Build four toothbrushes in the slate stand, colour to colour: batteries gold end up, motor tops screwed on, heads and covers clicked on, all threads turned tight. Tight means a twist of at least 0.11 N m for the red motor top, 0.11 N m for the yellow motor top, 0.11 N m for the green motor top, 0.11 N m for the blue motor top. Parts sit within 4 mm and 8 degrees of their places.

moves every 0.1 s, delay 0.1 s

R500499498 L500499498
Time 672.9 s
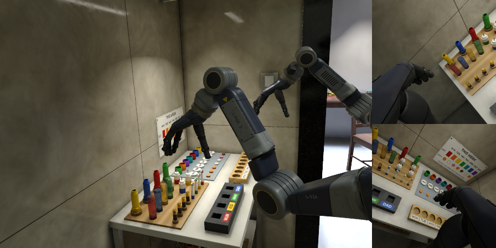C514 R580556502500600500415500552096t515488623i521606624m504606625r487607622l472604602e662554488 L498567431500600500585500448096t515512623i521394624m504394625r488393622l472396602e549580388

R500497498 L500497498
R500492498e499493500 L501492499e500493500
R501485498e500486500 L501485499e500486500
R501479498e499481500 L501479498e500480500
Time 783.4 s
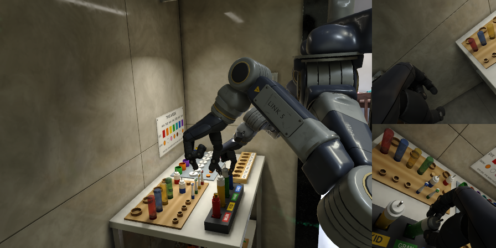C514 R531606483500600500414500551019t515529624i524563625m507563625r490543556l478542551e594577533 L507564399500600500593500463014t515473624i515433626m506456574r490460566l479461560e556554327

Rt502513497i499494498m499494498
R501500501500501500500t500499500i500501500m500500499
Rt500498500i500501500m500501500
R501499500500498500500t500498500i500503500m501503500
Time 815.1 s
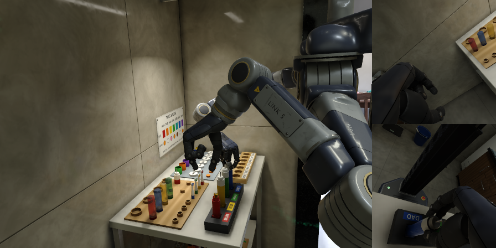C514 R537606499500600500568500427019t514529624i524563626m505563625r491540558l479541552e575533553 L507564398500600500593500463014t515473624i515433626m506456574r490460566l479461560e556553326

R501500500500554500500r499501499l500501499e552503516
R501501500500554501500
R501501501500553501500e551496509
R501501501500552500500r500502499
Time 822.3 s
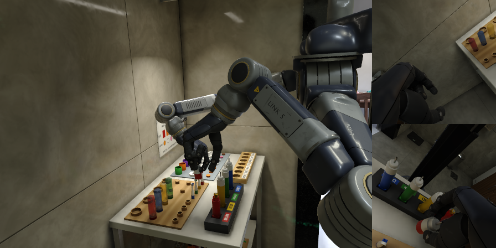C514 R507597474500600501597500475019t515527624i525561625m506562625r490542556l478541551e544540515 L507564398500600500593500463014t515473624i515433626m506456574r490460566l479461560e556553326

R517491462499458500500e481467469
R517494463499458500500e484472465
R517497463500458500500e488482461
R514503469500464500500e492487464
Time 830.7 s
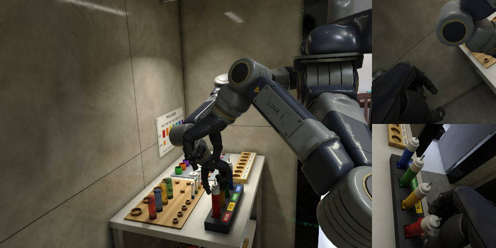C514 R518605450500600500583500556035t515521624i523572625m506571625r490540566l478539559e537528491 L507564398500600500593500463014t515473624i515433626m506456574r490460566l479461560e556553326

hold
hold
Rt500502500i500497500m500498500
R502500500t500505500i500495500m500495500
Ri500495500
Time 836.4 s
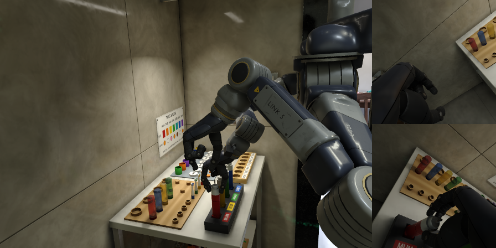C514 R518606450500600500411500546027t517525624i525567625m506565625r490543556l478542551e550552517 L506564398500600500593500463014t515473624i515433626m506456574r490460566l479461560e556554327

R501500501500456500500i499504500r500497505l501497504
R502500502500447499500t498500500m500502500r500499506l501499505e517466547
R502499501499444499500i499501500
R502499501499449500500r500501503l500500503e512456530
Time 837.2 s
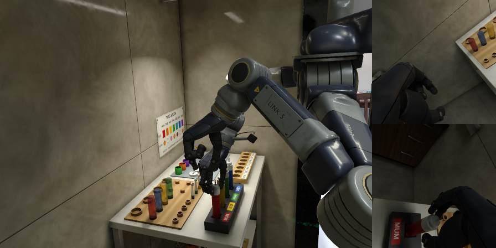C514 R518606451501600501431501427035t515522624i524572625m506572625r490540565l478539559e555520538 L507564398500600500593500463014t515473624i515433626m506456574r490460566l479461560e556554327

R499499500499479501500e491470488
R499499500500482501500e499496499
R501499500500483500500
R502499501500483499500
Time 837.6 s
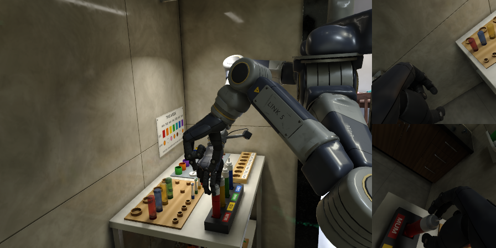C514 R517606451499600501457500410035t515522624i524572625m506572625r490540566l479539559e553515537 L506564398500600500593500463014t515473624i515433626m506456574r490460566l479461560e556554327

R503499500500482500500
R502499500500480500500
R501500500500472500500
R501500500500464500500e494528488
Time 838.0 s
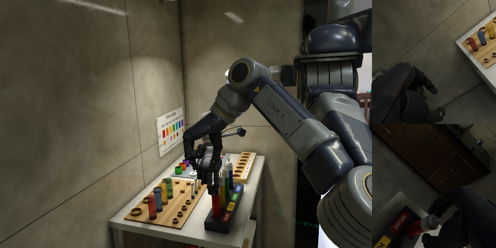C514 R518606451500600501486501401035t515522624i524572625m506572625r490540566l479539559e556529538 L507564399500600500593500463014t515473624i515433626m506456574r490460566l479461560e556554327

R501500499500457500500e484518477
R501500499500450500500
R502500500500445500500e472504457
R502500500500444500500
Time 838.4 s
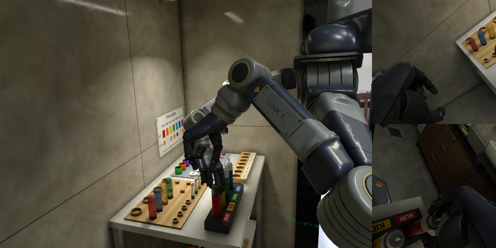C514 R517606450500600500553500415035t515522624i524572625m506572625r490540566l479539559e547535524 L506564399500600500593500463014t515473624i515433626m506456574r490460566l479461560e556554327

R502499500500444501500e474494448
R503500500500443501500
R502499501501443500500e483492446
R501499501501443500500
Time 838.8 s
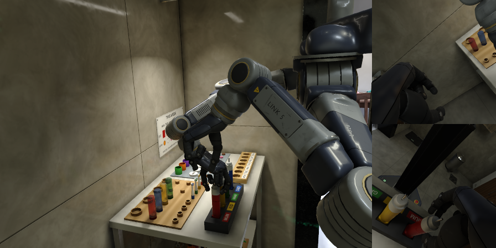C514 R518606450500600499597500474035t515522624i524572625m506572625r490540566l479539559e540533507 L506564398500600500593500463014t515473624i515433626m506456574r490460566l479461560e556554327

R501499501501446501500e492488461
R501500501501456501500
R501499502501469501500
R501499502500484500500
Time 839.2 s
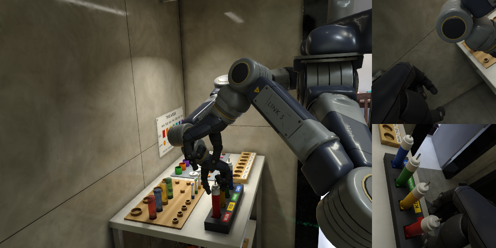C514 R518606450500600500586500550035t515522624i524572625m506572625r490540566l479539559e537529491 L507564398500600500593500463014t515473624i515433626m506456574r490460566l479461560e556554327

hold
hold
hold
R502500500500500501500t500504500i500496500m500496500
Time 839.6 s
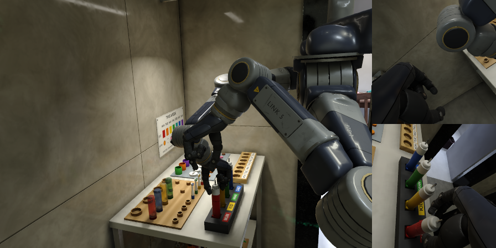C514 R518606450501600500578500562035t515522624i524572625m506572625r490540566l479539559e537528489 L506564398500600500593500463014t515473624i515433626m506456574r490460566l479461560e555553327

R502500500500499501500
Rt500504500i500496500m500496500
R501499501500501500500t500503500i500496500m500496500
Rt500503500i500496500m500496500
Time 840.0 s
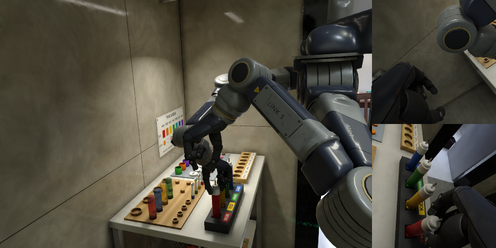C514 R518606450500600500578500563027t515526624i524568625m506568625r490540566l479539559e537528489 L507564398500600500593500463014t515473624i515433626m506456574r490460566l479461560e556554327

Rt500503500i500495500m500496500
Rt500499500i500495500m501500500
R502500500500502500500t501509498i499496499m500496499r500500499l500500499
R501500500500511500500t502520494i499493497m500492496r500500497l500500497
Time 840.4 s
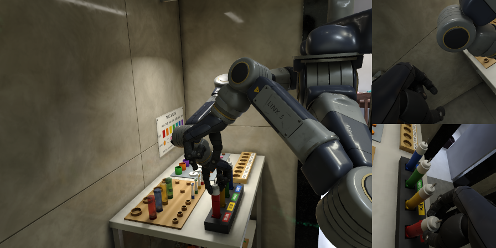C514 R518606450500600500579500562023t515526624i524564626m506565625r490540566l479539559e537528489 L506564398500600500593500463014t515473624i515433626m506456574r490460566l479461560e556554327

R501501501500523500500t502522493i499493497m499491496e501504507
R501500501500538500500t502518494i499492497r500500497l501501497
R501500501500549501500t502519494i498490497m500490496r500500497e505509529
R501500502500553501500t502520494i498489497m500489496l501501498
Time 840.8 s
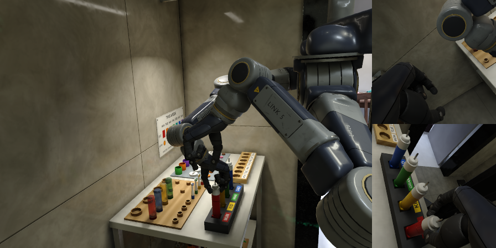C514 R518606450500600500598500521020t515529624i524564625m506564625r490540562l479540556e538531497 L506564398500600500593500463014t515473624i515433626m506456574r490460566l479461560e556553327

R501500502499553500500t503523492i498488496m500488495r500500497l500500498e512508545
R501500501499554500500t503526491i498487496m499487495l500500498
R501500501500554500500r500501497l500500498e522504551
R501500501500554500500l500501498
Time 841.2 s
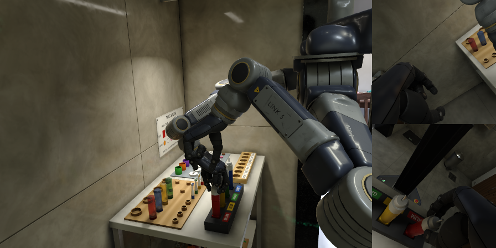C514 R518606450500600500582500443019t515530624i524564625m506564625r490540559l479540553e544534519 L507564398500600500593500463014t515473624i515433626m506456574r490460566l479461560e556554327

R501500501500553501500i498486496r500501498e528499546
R502500501500552501500
R502500501500551500500e523486532
R501500501499540500500t504526490r499501499l500501499e512477519
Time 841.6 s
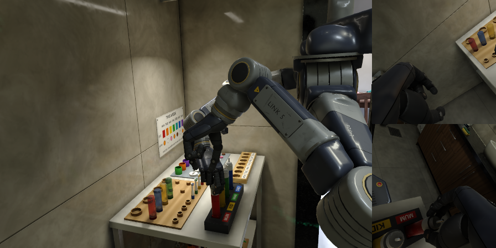C514 R518606451500600501515501401019t515530624i524563625m506564625r490541557l478541552e555531536 L507564398500600500593500463014t515473624i515433626m506456574r490460566l479461560e556554327

R501500501500528501500
R501500500501524501500e496469499
R501501500500523500500e491462491
R501501501500522500500
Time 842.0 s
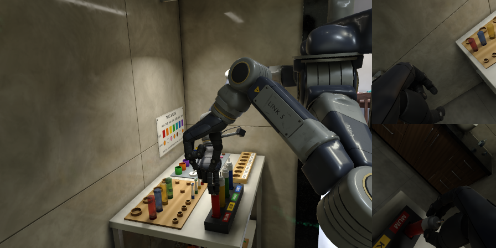C514 R517606451500600501474501403019t515530624i524563625m506564625r490542556l478542551e555521538 L507564398500600500593500463014t515473624i515433626m506456574r490460566l479461560e556554327

R502500501500519500500e488462480
R502500500500516500500e495486491
R503501500500515500500
R502501501500515500500
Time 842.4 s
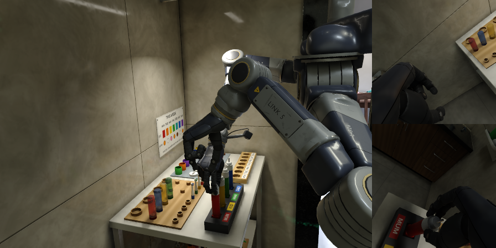C514 R518606451500600500448500415019t515530624i524563625m506564625r490542556l478542551e551507532 L506564398500600500593500463014t515473624i515433626m506456574r490460566l479461560e556554327

R500500502500516500500
R500500501500516500500
R500500501500517500500
R501501500501529500500e505542500
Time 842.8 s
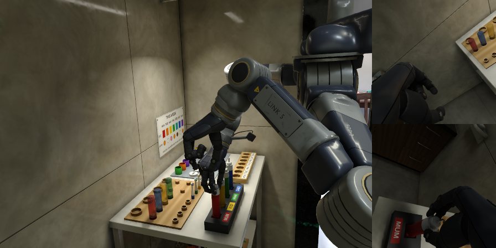C514 R518606451500600500429500429019t515530624i524564625m506564625r490542556l478542551e555520538 L507564399500600500593500463014t515473624i515433626m506456574r490460566l479461560e556554327

R501501500501545500500e498550487
R501500501500553501500
R501500501501554501500e484541461
R501500500501548500500e481527457
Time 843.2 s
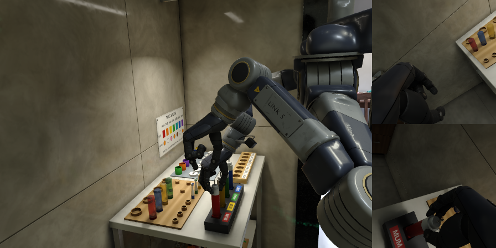C514 R518606451500600499402500482019t515530624i524564626m506564625r490542556l478542551e555540533 L507564398500600500593500463014t515473624i515433626m506456574r490460566l479461560e556554327

R501500500501540500500e483515462
R502500501501531500500t509526491i497487495m500485494r500501500
R502500501500522500500
R502500501500512500500e496503489
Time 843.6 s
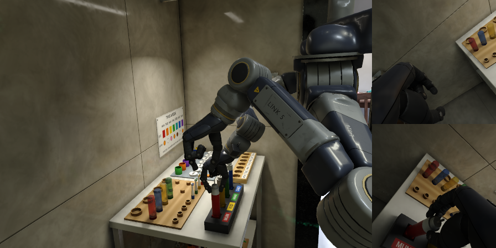C514 R518606450500600500411500546018t509530623i524562625m507565625r490543556l478542551e549550515 L506564398500600500593500463014t515473624i515433626m506456574r490460566l479461560e556554327

Rt513526490
hold
Rt514527490m498485493
Rt512522493i498491497m498488495
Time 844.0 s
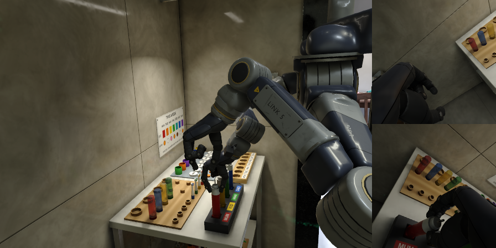C514 R518606450500600500414500551018t510530623i524562625m507565625r490543556l478542551e548550514 L507564398500600500593500463014t515473624i515433626m506456574r490460566l479461560e556554327

R501500501500501500500t505508498i499496499m500495498
R501500501500502500500t500499500i500501500m501501500
Rt500498500i500502500m501502500
R502498501500500500500t500498500i500503500m501503500
R502488501t501497500i500504500m500504500
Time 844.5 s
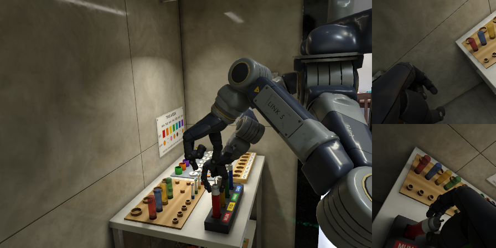C514 R518606450500600500415500552023t509527624i524563625m507566625r490543556l478542551e548550514 L507564398500600500593500463014t515473624i515433626m506456574r490460566l479461560e556554327

R502477502t503489500i500512500m500510500r500498504l500500502
R506472516500499500500t504488501i499514500m499511500r500499503l501498505
R510470535500498500500t504491501r500497504l501498506e512485535 L502499502
R514473548500498500500r500499505l500499503e522483548 L502500511e488495502
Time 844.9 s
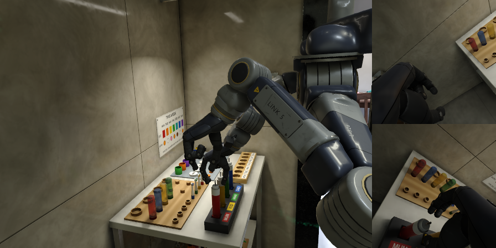C514 R519598453500600500414500551042t512518624i524575625m507576625r490541559l478541553e548547517 L506564398500600500593500463014t515473624i515433626m506456574r490460566l479461560e556554327

R517478555500498500500t502499500l500500502e533484553 L501503522e475493506
R517481558500498500500r500501503l500500502e543483554 L500511537e459496517
R517481558500498499500r500500502e552482552 L499519548500499500500e448500529
R517482558500498499500r500500502e562482547 L499525553e447504539
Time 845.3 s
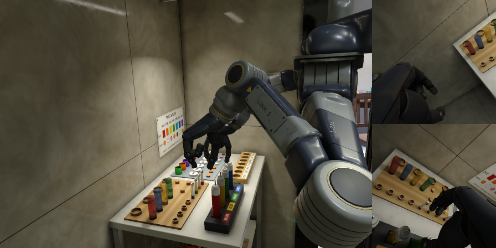C514 R524587477499600500412500548050t514515624i523579625m507579625r490540564l478540557e561540541 L506566408500600500593500463014t515473624i515433626m506456574r490460566l479461560e545552330

R517483558500498500500e571481541 L499527555e453508546
R518483558500498500500r500500501l500499501e578481532 L500528556e461510550
R518482558500498500500e582482521 L501529555e469511552
R518483558500498500500l501499501e582484510 L500529554e476511552
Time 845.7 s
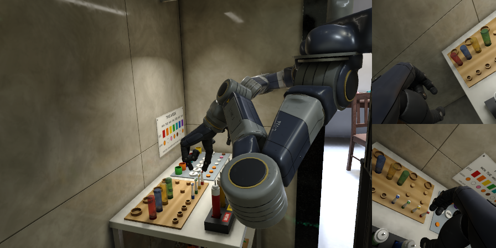C514 R530580503500600500411500545050t515515624i523579625m507579625r490540566l478540559e592531560 L504578432500600500593500464014t515473624i515433626m506456574r490460566l479461560e523554349

R517483558501498500500e578486499 L499529554e483511551
R516484558501498500500e571489491 L498530554e488510550
R517485558500498500500e561491486 L498531553501499500500e493509549
R517485558500498500500e550493484 L498531553e497508549
